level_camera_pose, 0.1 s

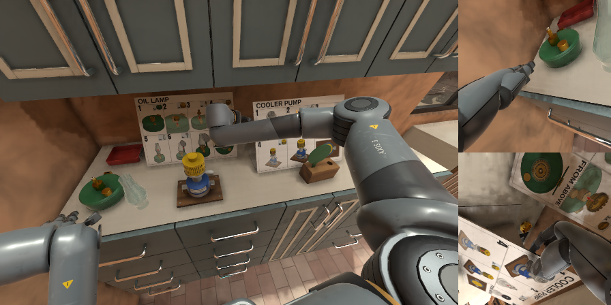R 115 355 555, 95 26 17, -28 49 83, 3, tips 17 33 122, 25 60 123, 6 44 73, -13 40 65. L -410 466 151, -5 100 2, 84 5 -54, 29, tips 58 -103 74, 34 -145 95, 6 -153 101, -22 -144 97. Base. Head -17 41. Camera 529, 0 66 75, 100 0 0
R529589389595526517472549583003t500500500i500500500m500500500r500500500 L397616288495600502584505446029t500500500i500500500m500500500r500500500 B500500500 E500500

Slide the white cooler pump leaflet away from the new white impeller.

R530589389595526517472549583006t499494502i500505502m500500502r500500501 Li500501501r500500499
